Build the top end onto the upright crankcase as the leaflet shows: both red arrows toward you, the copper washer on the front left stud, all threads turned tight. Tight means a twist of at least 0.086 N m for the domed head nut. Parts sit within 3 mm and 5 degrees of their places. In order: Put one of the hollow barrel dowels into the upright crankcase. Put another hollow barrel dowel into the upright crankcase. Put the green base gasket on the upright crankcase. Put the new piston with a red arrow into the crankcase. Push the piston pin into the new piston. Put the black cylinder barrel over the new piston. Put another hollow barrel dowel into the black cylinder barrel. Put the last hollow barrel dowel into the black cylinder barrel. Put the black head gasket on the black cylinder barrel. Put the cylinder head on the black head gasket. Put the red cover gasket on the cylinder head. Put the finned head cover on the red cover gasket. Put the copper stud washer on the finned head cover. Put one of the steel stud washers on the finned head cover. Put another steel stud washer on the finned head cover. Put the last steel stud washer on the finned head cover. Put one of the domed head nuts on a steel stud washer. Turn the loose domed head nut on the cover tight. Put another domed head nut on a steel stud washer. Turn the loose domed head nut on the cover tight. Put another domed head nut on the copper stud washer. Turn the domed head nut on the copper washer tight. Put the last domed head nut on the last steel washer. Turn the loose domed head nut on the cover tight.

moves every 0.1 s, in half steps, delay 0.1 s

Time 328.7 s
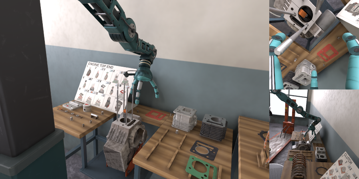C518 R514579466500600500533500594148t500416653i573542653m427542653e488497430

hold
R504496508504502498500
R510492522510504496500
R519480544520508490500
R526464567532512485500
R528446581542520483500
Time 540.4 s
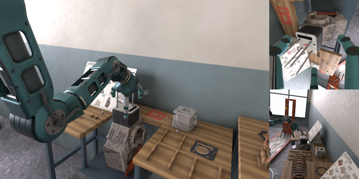C518 R495572428500586550414525456137t500424655i567539655m433539655e452544334

hold
hold
Rt500501500
R494502498498498500500t500512500i496498500m504497500
R484504492496496500500t500514500i491495500m509495500
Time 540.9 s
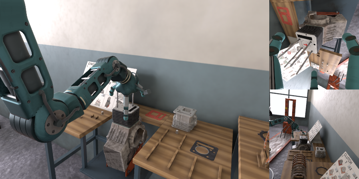C518 R495572428500586550414525456148t500415652i572542653m428542652e452544334

R466506483494490500500t500511500i491495500m510494500
R445508469492486500500t500507500i491495500m510494500
R425510458490480500500t500505500i491495499m510494500
R413514444486474498500t500505500i491495500m510494500
R415514440486474498500t500505500i491495500m510494500
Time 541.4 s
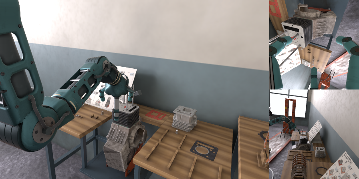C518 R482574420494590544420522444116t500432653i557533653m443533653e449546328

R425512442486476498500t500507500i490494500m510494500
R443510453488480498500t500507500i490494500m510494500
R461506467492486498500t500508500i490494500m510494500
R480504482496492500500t500508500i490494498m510494496
R492502492t500508500i490494494m510494491
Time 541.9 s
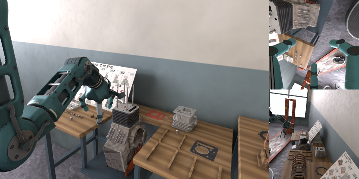C518 R466577408490594533431518429087t500443653i543525653m459524653e444547316

Rt500508500i490494489m510494487
Rt500510498i489494486m510494488
Rt500512493i490494490m510494493
Rt500512489i491495495m508495497
Rt500512486i498499498m502499498
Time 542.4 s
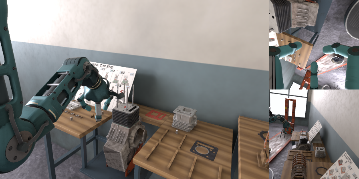C518 R465577407489594533432517429050t500459648i526515637m475514637e443547315

Rt500511490i496498499m502499499 B501500497
Rt500509495 B503500492
Rt500507499m502499500 B505500485
Rt500497503i495497498m505497498 B507500478
Rt500493502i499500500m501500500 B509500470
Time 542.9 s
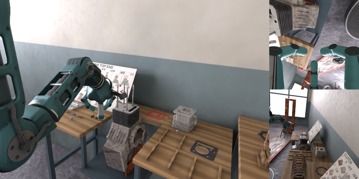C518 R469577407490594533430517431033t500474637i521512636m479512636e444547316

Rt500499499 B512500464
R502500500t500506498i502501501 B514499457
B516499452
B517499446
B519499442
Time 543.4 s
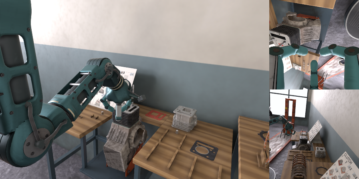C518 R489577407495594534420517442032t500475637i521512636m479512636e450547319

B521499436
B523499431
R502500500 B524498426
B525498422
R502500498 B526498420
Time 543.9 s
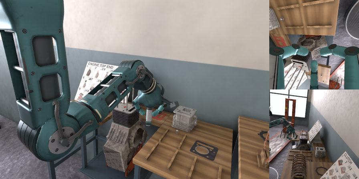C518 R521577399504594534408517464032t500476637i521512636m479512636e461547324

B527498418
B528498415
B528498414
B529497412
B529497411
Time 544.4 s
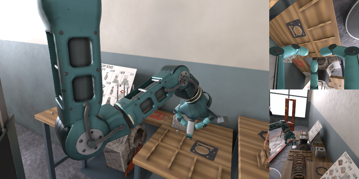C518 R556577379514594532402517493032t500476637i521512636m479512636e476547326

B529497413
B528497416
B528497416
B527498418
B526498420
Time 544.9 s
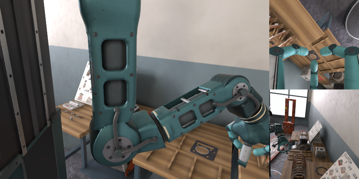C518 R585577348523594525405517524032t500476637i521512636m479512636e493547323

B525498421
B524498424
B523498429
B522498433
B521498438
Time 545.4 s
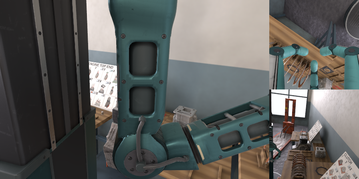C518 R601577315529594518415517549032t500476637i521512636m479512636e505547316

B519498443
B517498449
R500500502 B514498455
B512499461
B510499467
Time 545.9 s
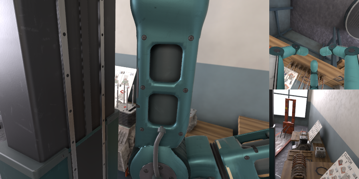C518 R606577290532594512426517565032t500476637i521512636m479512636e513547309

B509499473
B506499480
B504499487
R500500502
hold
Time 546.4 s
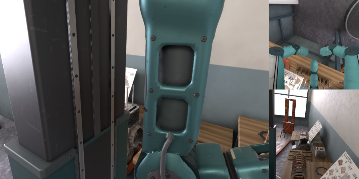C518 R607577281533594510431517570032t500476637i521512636m479512636e516547306

hold
hold
hold
B500500500
R500510500e500510500
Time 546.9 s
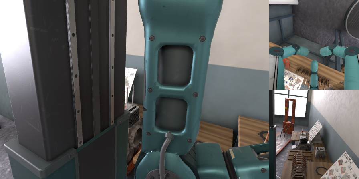C518 R607577281533594510431517570032t500476637i521512636m479512636e516547306

R500524500e500524500
R500540500e500538500
R500544500e500544500
R500538500e500542500
R500522500e500528500
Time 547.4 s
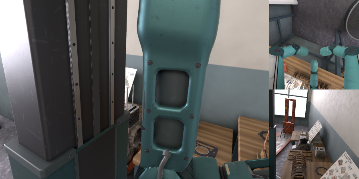C518 R607585281533594510431517570032t500476637i521512636m479512636e516553306

hold
hold
hold
hold
R504486502
R510466506500498502500
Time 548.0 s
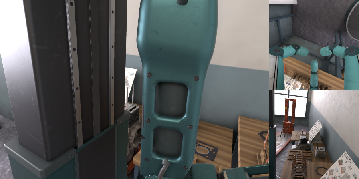C518 R607587281533594510431517570032t500476637i521512636m479512636e516557306

R518436512500494502500
R520414518498492502500
R521392524498488502500
R521382532500486504500
R521378536500486504500
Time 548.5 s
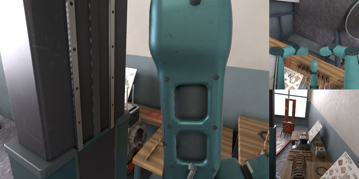C518 R611569285532594510427517566032t500476637i521512636m479512636e528556303

R521380538498486502500
R525382539498484500500
R533388543496482496500
R539402551496480494500
R543420561496476494500
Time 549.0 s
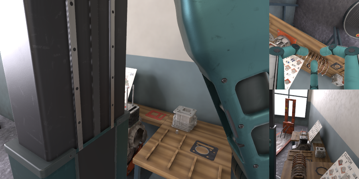C518 R618538295530595513419519555032t500476637i521512636m479512636e557546301

R540450581496472500500
R530478599494468506500
R517504614494466512500
R507522622494462516500
R499528624494462516500
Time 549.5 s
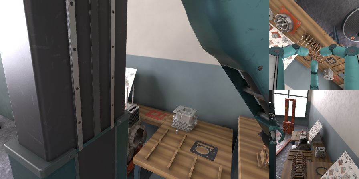C518 R626527317524596515407519531032t500476637i521512636m479512636e571537311

R493528626494462514500
R491524626494464510500
R489520626492462508500
R485518626492462504500
R477518627494464504500
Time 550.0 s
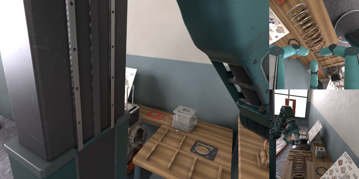C518 R624534350507599513400508497032t500476637i521512636m479512636e569534328

R471520625494466502500
R467524621494466502500
R463538611494466500500
R462554599494470500500
R464576585496476500500
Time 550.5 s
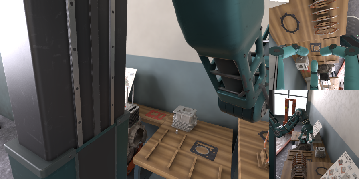C518 R616541382501600507406504465032t500476637i521512636m479512636e563532343

R468592573496480500500
R469608559498482500500
R473614551498486500500
R477620545498488500500
R479622542498488498500
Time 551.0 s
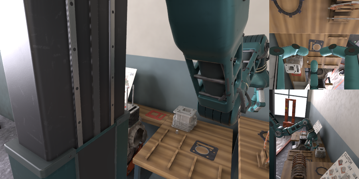C518 R607565400499600503414501448032t500476637i521512636m479512636e553537346

R479622540500488498500
R477622537500490498500
R477614531500490500500
R477600523500492500500
R482572512500494498500
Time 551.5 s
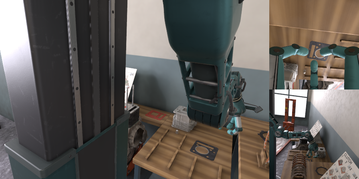C518 R601596411499600500420500439032t500476637i521512636m479512636e547539347

R486546506500496498500
R492522502502498500500
hold
hold
hold
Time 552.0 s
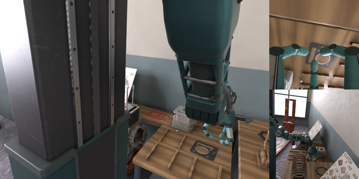C518 R598608413500600500423500437032t500476637i521512636m479512636e546539348

hold
R502510500
R502522500
R504536500
R504546500
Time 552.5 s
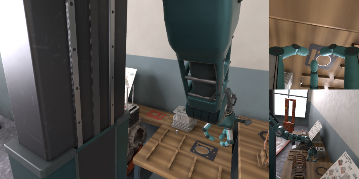C518 R598611413500600500422500437032t500476637i521512636m479512636e547538349

R502544498
R500536500
R500526500
R500514500
R500506498
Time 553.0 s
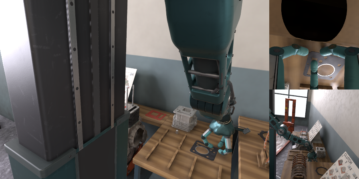C518 R598620412500600500422500437032t500476637i521512636m479512636e550534353

R500502500
hold
R498502500498500500500t500499500
hold
hold
Rt500502500i498499500m502499500
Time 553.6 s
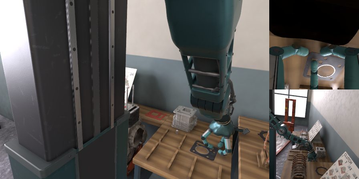C518 R598620413500600500422500437032t500476636i521512636m479512636e550533353

Rt500505500i496498500m504498500
hold
Rt500504500i496498500m504498500
Rt500503501i496498501m504498501
Rt500503501i499499501m500500501
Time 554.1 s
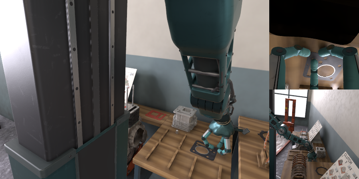C518 R598620413500600500422500437023t500481636i517510636m483510636e550533354

R500502498t500499499i498499498m502499498
Rt500501497i496498496m505497496
Rt500500498i496498497m504498497
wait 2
R502498500
R502494500
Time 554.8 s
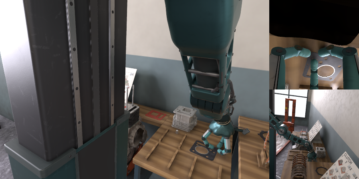C518 R598620412500600500422500437022t500482635i517510636m483510636e550533353

R502484502
R502472502
R500460500
R498454498
R500460500
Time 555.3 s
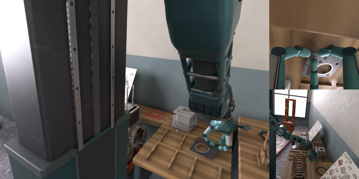C518 R599615412500600500422500437022t500482635i517510636m483510636e549536351

R500472500
R500486500
hold
hold
R502488498500502500500
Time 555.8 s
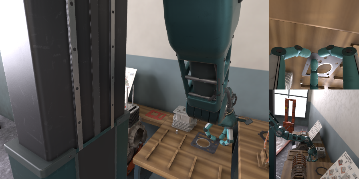C518 R598609412500600500422500437022t500482635i517510636m483510636e547538349

R504474498500504500500
R510454494500510500500
R516438490500518500500
R522418482500528502500
R525404475500536504500
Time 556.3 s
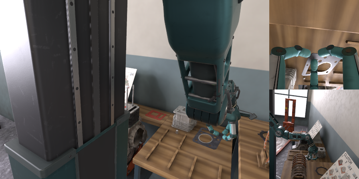C518 R600600411500600500418500443022t500482635i517510636m483510636e547539348

R529402467498544504500
R531412463498550504500m505497497
R527430465500548502500
R523446469500540502500
R515466478500530502500
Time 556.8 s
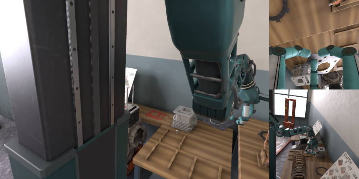C518 R607578403497600501402498478022t500482635i517510636m483510636e551536349

R510480486500520500500
R504492494
hold
hold
hold
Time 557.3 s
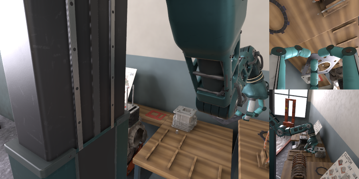C518 R610573400497600502400497493022t500482635i517510636m483510636e553535350

R500496500
R500486500e500484500
R500470500e500468500
R500456500e500456500
R498446498e502454502
R500444500e502454502
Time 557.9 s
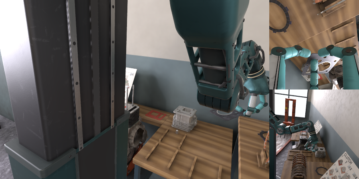C518 R610567400497600501400497493022t500482635i517510636m483510636e553529350

R500452500e502456502
R500458500e500456500
R500458500e500456500
R500458500e500456500
R500456500e500456500
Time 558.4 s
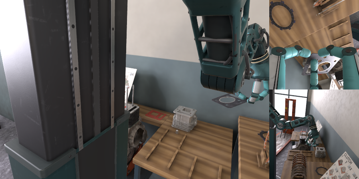C518 R610554400497600501400497493022t500482635i517510636m483510636e554517350

R500458500e500456500
R500468500e500458498
R500482500e498472498
hold
R498500498
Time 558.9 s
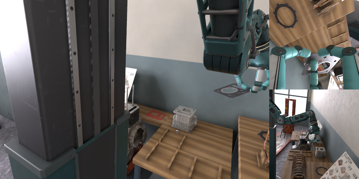C518 R610545400497600502400498493022t500482635i517510636m483510636e553507350

hold
hold
hold
B497500502
B491500506
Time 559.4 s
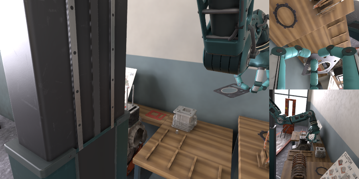C518 R610546400497600501400497493022t500482635i517510636m483510636e553507349

B481500512
B471500518
B461499524
B453499529
B446498533
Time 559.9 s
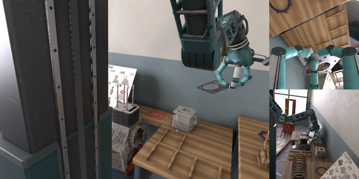C518 R593546413497600501401497487022t500482635i517510636m483510636e542507358

R496498502m505497496 B440498536
B435498540
B431497541
B429497544
B428497544
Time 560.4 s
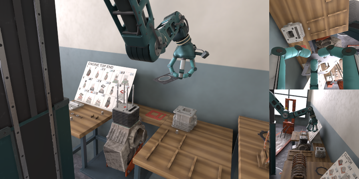C518 R548546441497600501404497473022t500482635i517510636m483510636e507507378

B429497543
B431497543
B434497540
B439498537
B445498533
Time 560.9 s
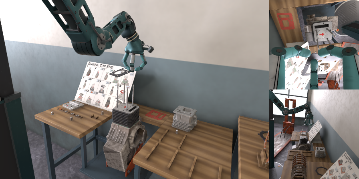C518 R495545463497600500409497459022t500482635i517510636m483510636e464507394

B453498529
R506500498500500502500 B460499524
B469499517
R508500496 B479499512
B489499507
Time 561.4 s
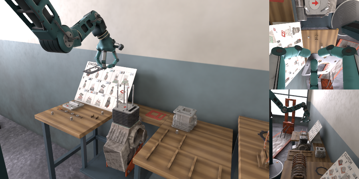C518 R463545472497600500413497450022t500482635i517510636m483510636e436507402

hold
hold
hold
hold
hold
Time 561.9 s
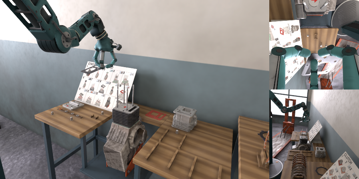C518 R462546472496600500413497450022t500482635i517510636m483510636e433507402

R500500498500506500500 B500500500
R508504494500514502500
R520508488500526502500i497499498
R526510481500538504500i497499498
R531512475500552504500i496499498
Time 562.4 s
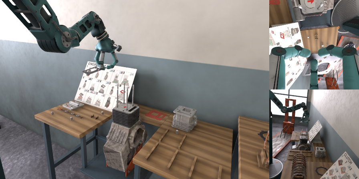C518 R464547470495600501408496462022t500482635i517510636m483510636e434507402

R533516471502560504500t500500501
R533518471502566502500
R533518469502568502500
R531516471502570502500
R531518471502568502500
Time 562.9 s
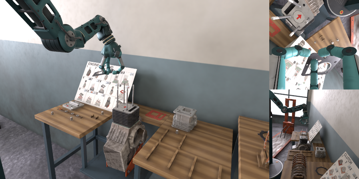C518 R472551463494600506402493518022t500481636i517510636m483510636e437506402

R525520473502562502500
R521522476502556502500t500501499
R516520482502544500500
R512516488500532500500
R506514492500518500500
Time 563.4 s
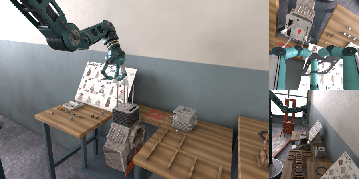C518 R478556457497599510422491562022t500482635i517510636m483510636e441505401

R502510496500508500500
hold
hold
R500500502
hold
hold
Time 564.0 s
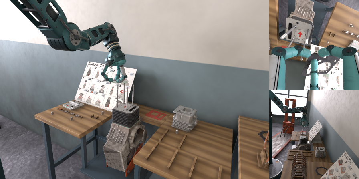C518 R479558456497599510426491567022t500482635i517510636m483510636e442505402

R504498494502500502500
R512496488
R519496476504498506500
R527494467504498508500
R533494461504498510500
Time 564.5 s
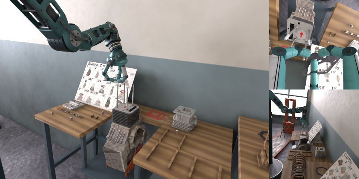C518 R481557454495599512426489566022t500482635i517510636m483510636e443506399

R535492461506498510500
R535496461506498510500
R533500461504498510500
R531504463504498510500
R529506465504498510500
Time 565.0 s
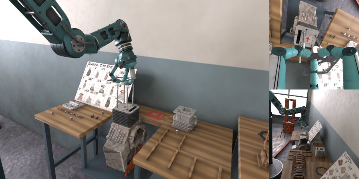C518 R489556445486598516426479564022t500482635i517510636m483510636e449509392

R527506469504500508500
R525504471504500506500
R519504478504498506500m505497497
R514502486
hold
